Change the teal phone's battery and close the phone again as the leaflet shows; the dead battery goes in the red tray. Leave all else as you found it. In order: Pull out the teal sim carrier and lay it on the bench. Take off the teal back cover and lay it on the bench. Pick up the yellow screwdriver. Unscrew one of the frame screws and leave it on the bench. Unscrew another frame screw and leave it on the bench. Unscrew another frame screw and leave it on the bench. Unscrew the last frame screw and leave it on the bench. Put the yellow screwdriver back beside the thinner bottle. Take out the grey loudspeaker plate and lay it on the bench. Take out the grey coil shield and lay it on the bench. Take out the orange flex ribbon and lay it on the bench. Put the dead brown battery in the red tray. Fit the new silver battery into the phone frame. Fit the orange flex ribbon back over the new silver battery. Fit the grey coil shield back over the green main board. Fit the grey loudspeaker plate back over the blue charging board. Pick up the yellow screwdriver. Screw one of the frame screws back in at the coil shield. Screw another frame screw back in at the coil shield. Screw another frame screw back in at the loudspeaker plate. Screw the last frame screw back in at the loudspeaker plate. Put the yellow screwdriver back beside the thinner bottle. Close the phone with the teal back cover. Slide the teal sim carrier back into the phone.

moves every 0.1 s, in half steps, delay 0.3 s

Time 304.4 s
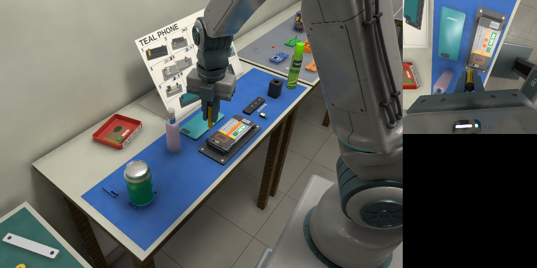C541 R511631411500600500584500446014e536517347

R499506498497630497500e447528469
R499506498500630497500
R499506498500628497500
R499506498499628498500
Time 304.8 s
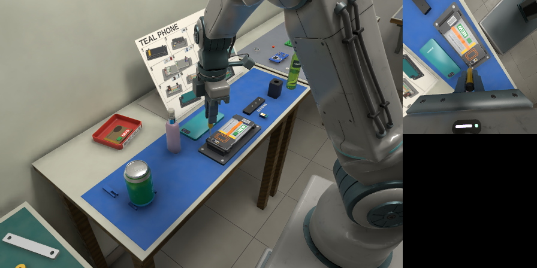C541 R512631411500600500499500400014e528521342

R500506500499620498500
R499506498500578497500
R499506498502532499500
hold
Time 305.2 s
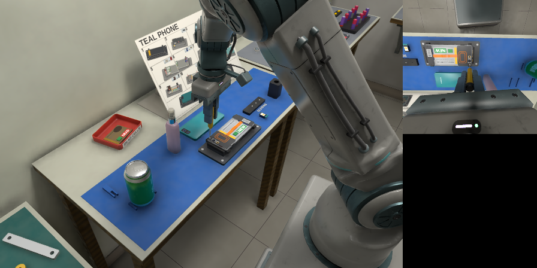C541 R512631411500600500430500429014e518527336

hold
R500506500
hold
hold
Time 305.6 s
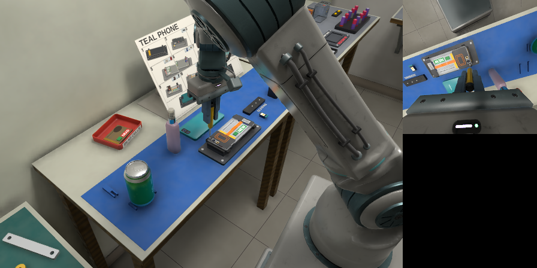C541 R511631411500600501421500439014e516529334

R500500500
R500496500498492501500
R500494500498452501500
R501496502500406500500
R501498502501380502500
R500500500501374502500
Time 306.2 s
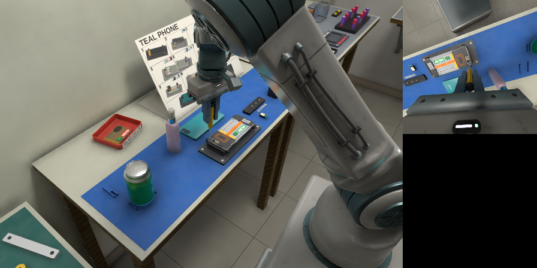C541 R511631411500600500424500435014e518527335

R500498500500374503500
R500498500500374500500e539478527
R501498502500374500500
R500500500501374502500
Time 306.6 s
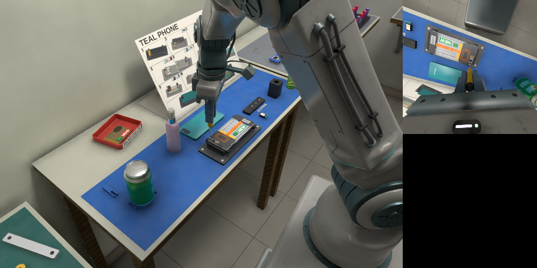C541 R511631411500600500497500400014e529520341

R498500501500374503500
R500500500498374501500
R498500501500374500500
R500500500501372502500
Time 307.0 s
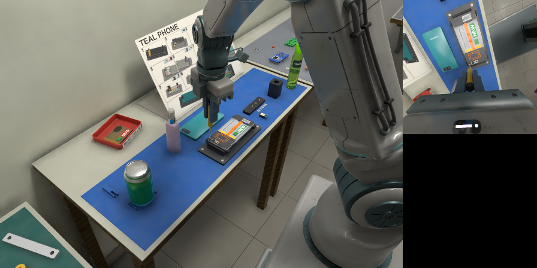C541 R511631411500600500576500435014e536517347

R500500500501372502500
R500500500500374500500
R500500500500374500500
R500500500498374501500
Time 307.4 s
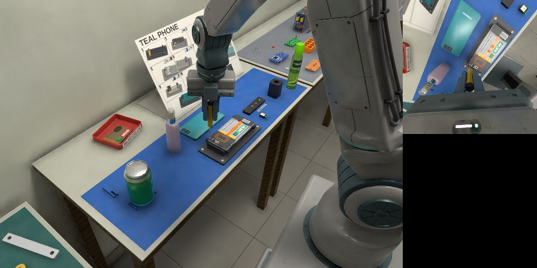C541 R511631411500600500598500519014e542515351

R500500500498374501500
R499500498500374500500
R499500498501374502500e512498505
R502500499501374502500
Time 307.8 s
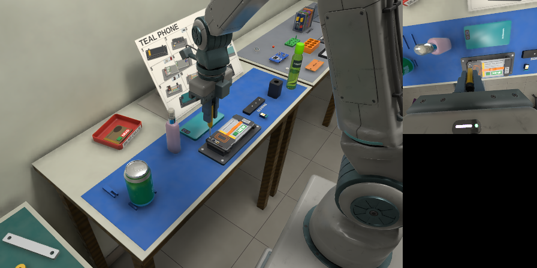C541 R511631411500600500547500588014e546514355

R500500500500372500500
R500500500500372500500
R500498500498374501500
R502498499498374501500
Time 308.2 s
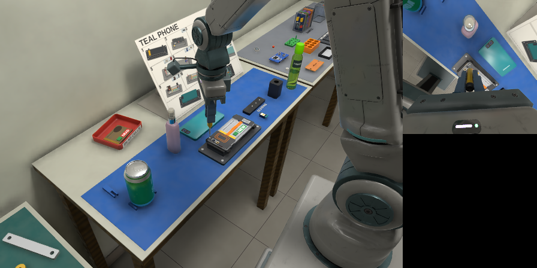C541 R511631411500600500460500592014e549514356

R502500499501374502500
R500502500501382502500
R500504500500424500500
R500508500500476500500
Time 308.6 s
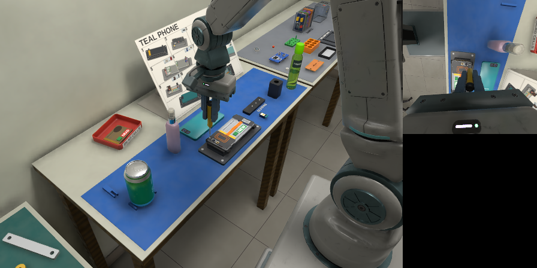C541 R511631410500600500403500526014e552514359

R499508498500544500500
R500504500500596500500
R500504500500622500500
R500504500500628500500
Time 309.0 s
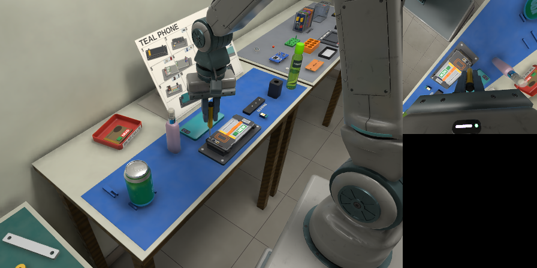C541 R511632410500600500401500485014e553514360

R500504500499628498500e475502487
R498504501499630498500
R498504501499630498500
R500504500500630500500
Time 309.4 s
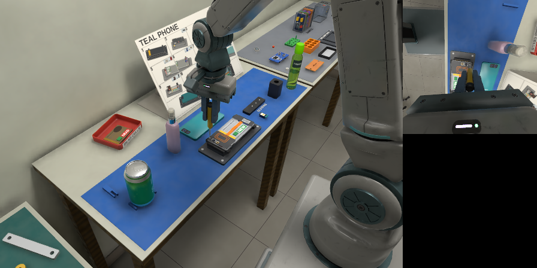C541 R511632410500600500422499563014e550514357

R500504500500628500500
R500504500500630500500
R500504500499630498500
R500504500499630498500
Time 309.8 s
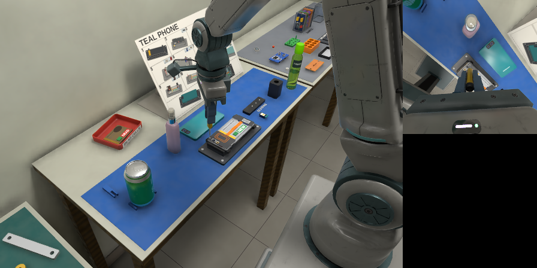C541 R511632411500600500501500600014e546514355

R500504500499628498500e470508481
R500504500500628500500
R500504500499630498500
R500504500499630498500
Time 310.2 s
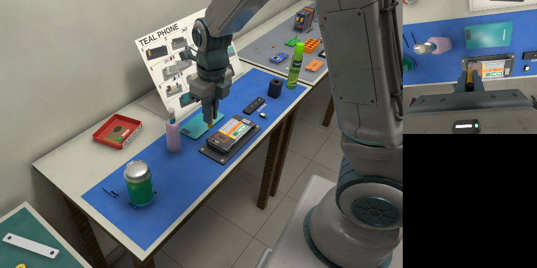C541 R511632411500600500579500562014e542515352

R502504499499630498500
R502504499502630499500e462514474
R502504499500628497500
R500504500499628498500
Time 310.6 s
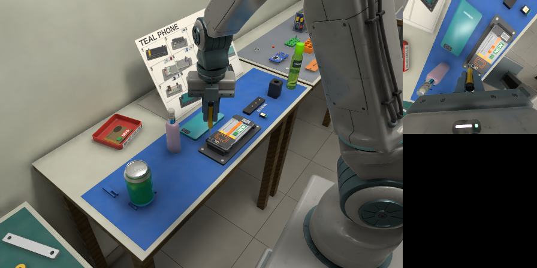C541 R511631411500600499597500477014e537517348

R500504500499630498500
R500504497500630497500
R499504498500630497500e446532465
R499504498500628497500
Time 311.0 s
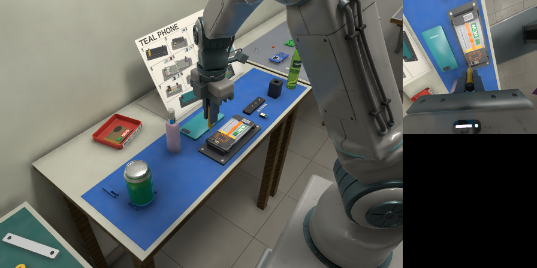C541 R512631411499600499532500405014e529520343

R500504500499628498500
R500504500499622498500
R500504500500580500500
R499504498502534499500
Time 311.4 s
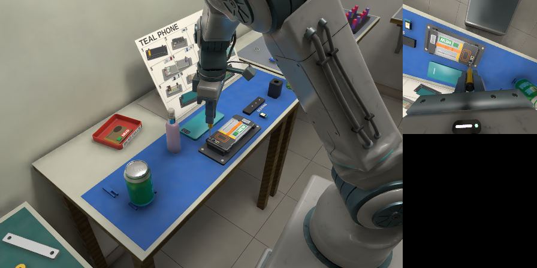C541 R511631411500600500456500410014e519527336

hold
hold
R500500500
R500496500500492500500
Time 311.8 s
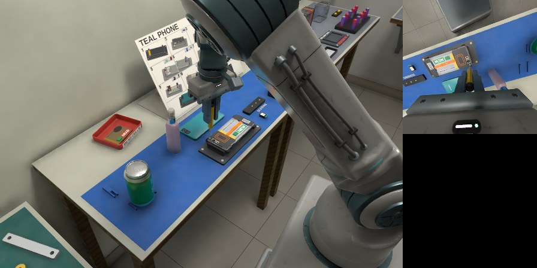C541 R511631411500600500420500439014e514530334

R500494500500452500500
R500496500500406500500
R501498502500380503500
R501498502500374503500
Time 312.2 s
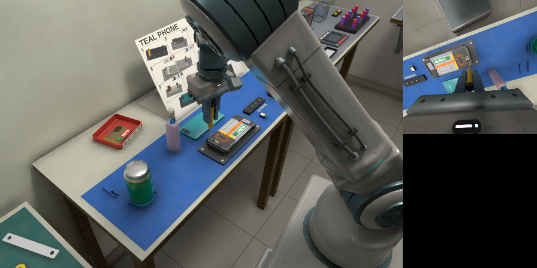C541 R511631411500600500429500430014e516528334

R501498502501374502500
R500498500501374502500e541478526
R499500498500374500500
R498500501500374500500
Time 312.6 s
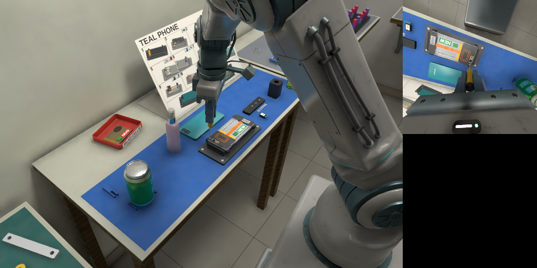C541 R512631411500600500497500400014e527521341

R498500501501374502500
R500498500500374503500
R502500499498374501500
R500500500500372500500
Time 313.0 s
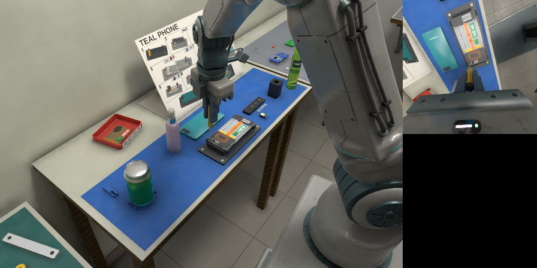C541 R511631411500600500583500444014e535517346

R498500501500372500500
R500500500500374500500
R500500500500374503500
R499500498500374503500
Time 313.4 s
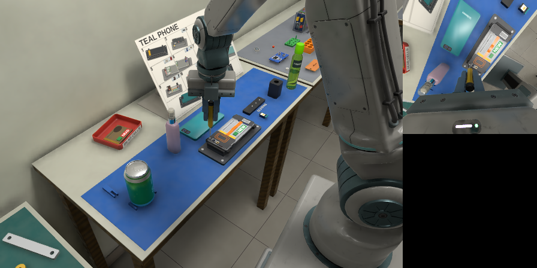C541 R511631411500600500598500519014e541515350

R499498498500374500500
R500500500500374500500
R500500500500374500500
R500500500501374502500e512498508
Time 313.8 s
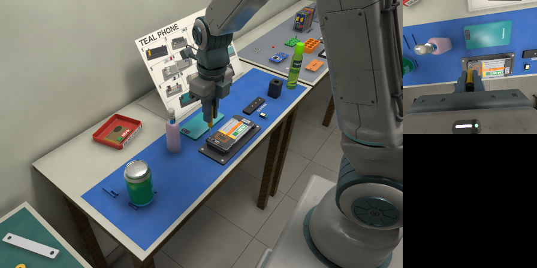C541 R511631411500600500547500589014e546514354

R499500498501374502500
R502500499500372500500
R503500500500372500500
R500498500498374501500
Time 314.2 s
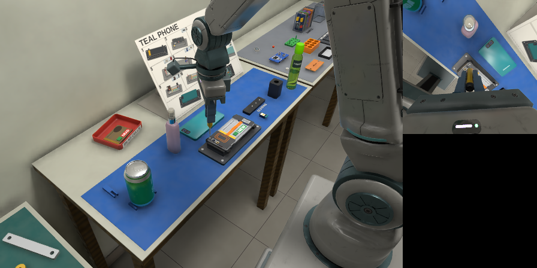C541 R511631411500600500460500592014e549514356

R499498498498374501500
R500500500500382500500
R502506499501422502500
R502510499500476500500
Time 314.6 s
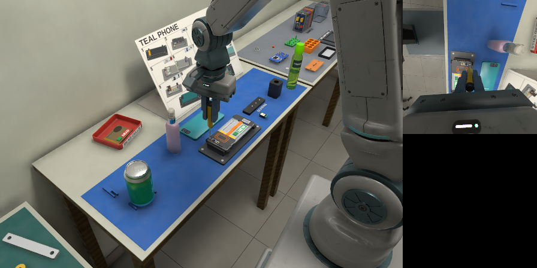C541 R511631410500600500401500515014e552514359

R500508500500544500500
R498504501500596500500
R500504500500624500500
R500504500499628498500e478504487
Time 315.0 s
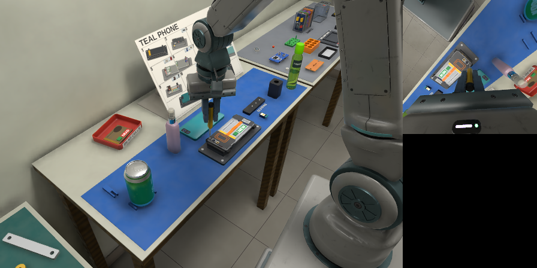C541 R511632410500600500401500485014e552514360

R500504500499628498500
R500504500499630498500
R500504500500630500500
R500504500500630500500
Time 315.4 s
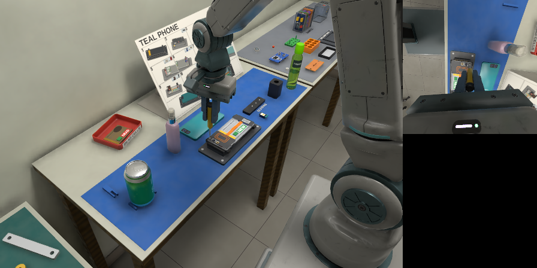C541 R511632411500600500422500563014e549514357

R500504500499630498500
R500504500499630498500e471506485
R500504500499628498500
R500504500499628498500
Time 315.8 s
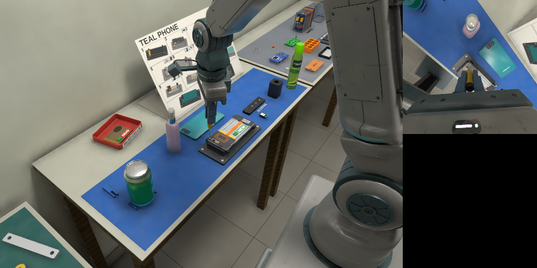C541 R511632411500600500501500600014e546514355

R501504502499630498500
R500504500499630498500
R500504500499630498500e468510478
R502504499499630498500
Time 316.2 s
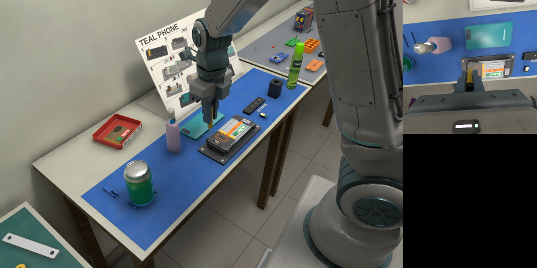C541 R511632411500600500579500562014e541515351

R502504499500630497500
R502504499500628497500
R502504499499628498500
R502504499499630498500e454522471
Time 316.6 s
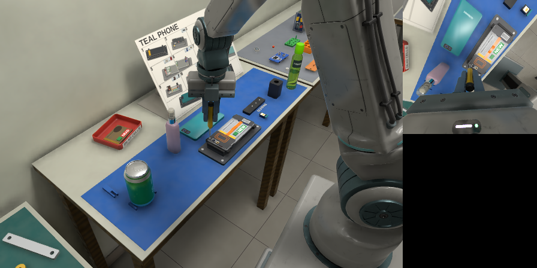C541 R511632411500600500594500466014e535517347

R502504499500630497500
R499504498500630497500
R499504498500630497500
R500504500499630498500
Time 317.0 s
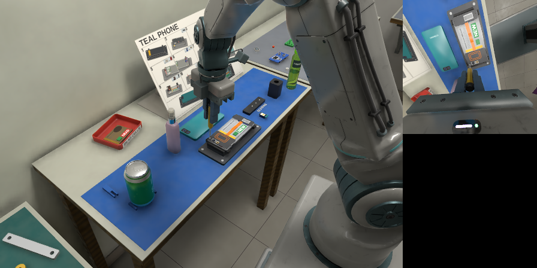C541 R512631411500600500532500405014e528521342

R500504500499628498500
R500504500499620498500e440548470
R499504498500580497500
hold
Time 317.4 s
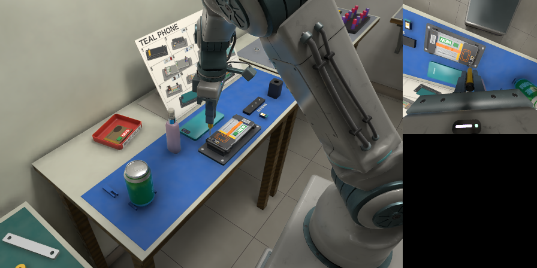C541 R512631411499600500456500410014e518527336

hold
hold
R500504500500502500500
R500502500
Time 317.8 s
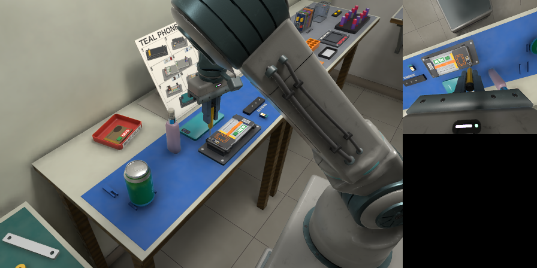C541 R512631411500600500421500439014e512532333

R500496500
R500494500500474500500
R500496500500426500500
R501498502500390500500
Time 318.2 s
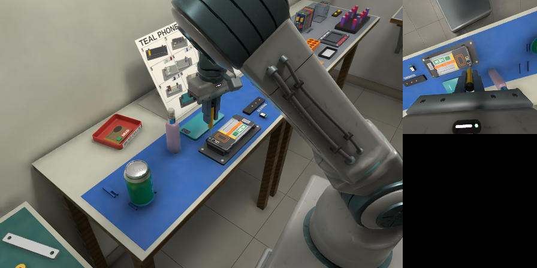C541 R512631411500600500421500439014e512532333

R500498500501376502500
R500498500500374503500
R500498500500374503500
R500500503501374502500
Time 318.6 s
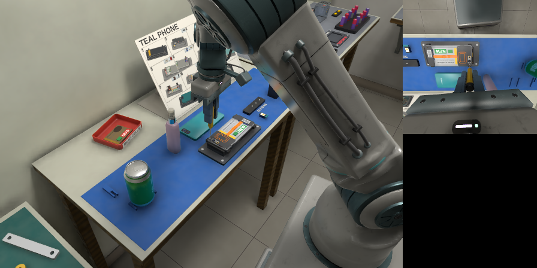C541 R512631411500600500475500403014e521525337

R500500500501374502500
R500500500500374500500
R498498501500374500500
R498500501500374500500
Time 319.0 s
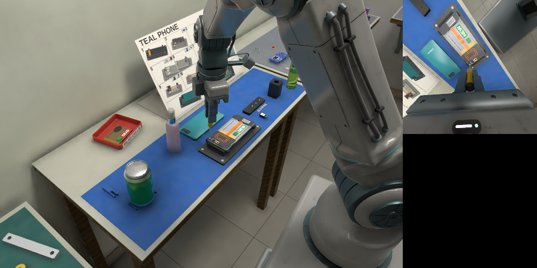C541 R512631411500600500551500414014e531519343

R500500500498374501500
R500500500498374501500
R500498500500374503500
R500500500501374502500e519494513
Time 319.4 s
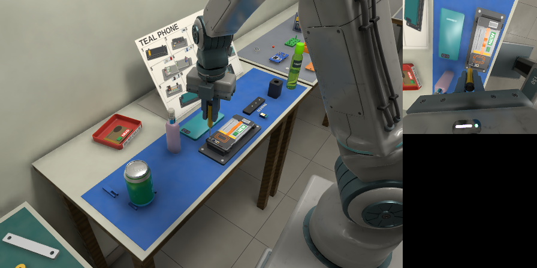C541 R511631411500600500599500485014e538516349

R500500500501374502500
R499500498500374500500
R500500500500372500500
R500500500500372500500
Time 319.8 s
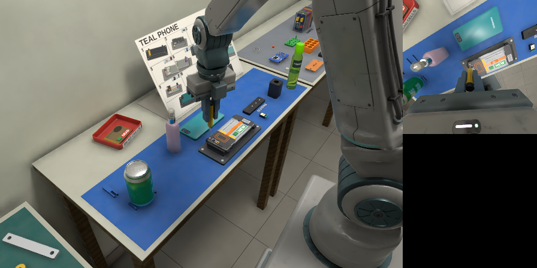C541 R511631411500600500573500568014e543515352

R499500498501374502500
R500498497500374503500
R502500499498374501500
R502500499500374500500
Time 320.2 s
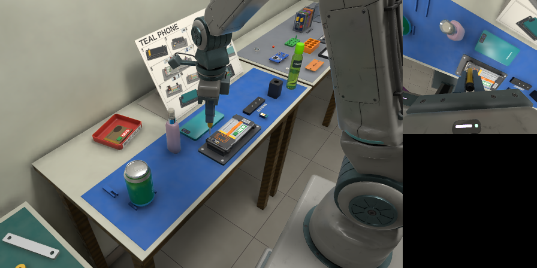C541 R511631411500600500492500600014e547514355

R500500500501374502500
R502498499501372502500
R500500500500372500500
R500502500500400500500
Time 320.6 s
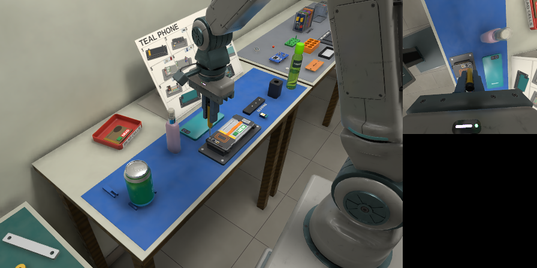C541 R511631410500600500417500556014e551514358

R500508500500448500500
R500510500500512500500e489502499
R500506500500574500500e482502492
R500504500500612500500
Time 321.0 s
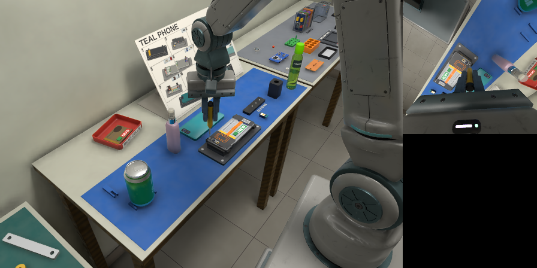C541 R511631410500600500402500483014e553514360

R500504500500626500500
R498504501499630498500
R498504501499630498500
R500504500499630498500
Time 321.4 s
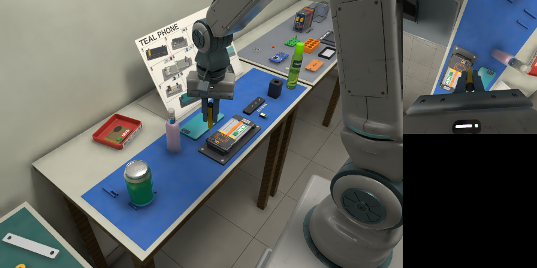C541 R511632410500600500406500534014e550514358

R500504500500630500500
R500504500500630500500e477506483
R500504500499630498500
R500504500499628498500
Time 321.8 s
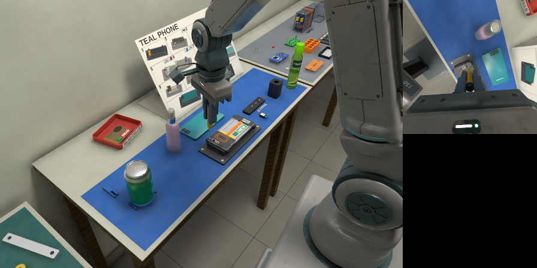C541 R511632411500600500468500595014e547514356

R500504500499628498500
R500504500499630498500
R500504500499630498500
R500504500500630497500e466510479
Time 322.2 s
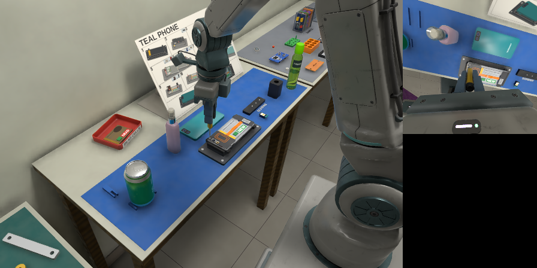C541 R511632411500600500554500584014e543515352

R502504499502630499500
R502504499502630499500
R502504499500630500500e461516476
R500504500499630498500
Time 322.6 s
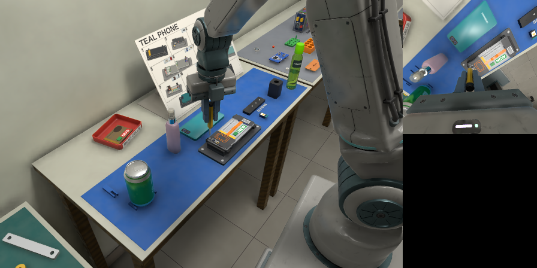C541 R511632411500600500599500510014e537517348

R500504500499630498500
R500504500499628498500
R500504500499630498500
R499504498500630497500e442536466
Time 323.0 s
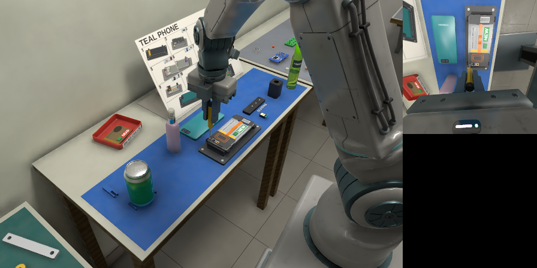C541 R511632411500600500562500421014e530520343

R500504497500630497500
R500504497500630497500
R500504500499630498500
R500504500499602498500
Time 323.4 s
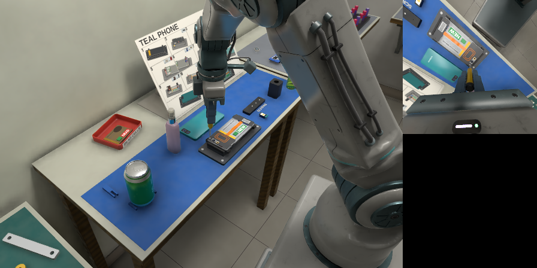C541 R512631411500600500488500401014e520526337

R499504498500554497500
R499504498502518499500
hold
hold
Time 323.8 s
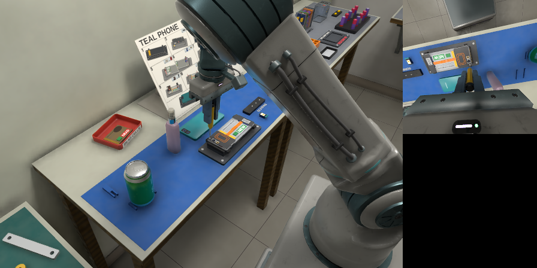C541 R512631411500600500422499437014e512532333

R500500500
R500496500500492500500
R500494500500452500500
R500496500498406501500e538468520
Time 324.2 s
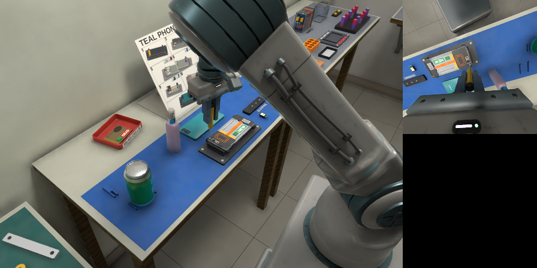C541 R512631411500600500421500439014e512532332

R501498502498380501500
R501498502501374502500
R500498500501374502500
R500500500501382502500
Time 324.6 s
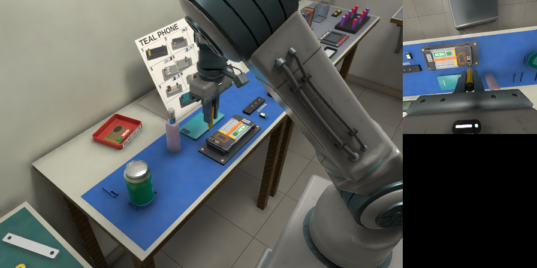C541 R512631411500600499454500411014e518527336

R498506501498424501500
R500508500498476501500
R500508500500532500500
R500504497500572500500
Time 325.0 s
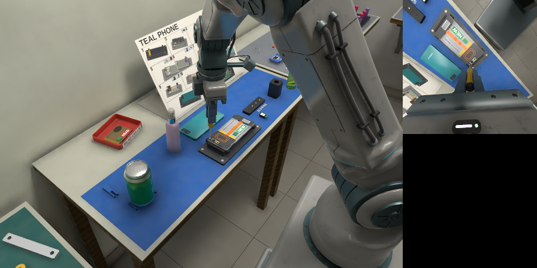C541 R512631411500600500539500408014e527521341

R499504498499594498500e455528475
R499504498499592498500
R499504498500562497500
hold
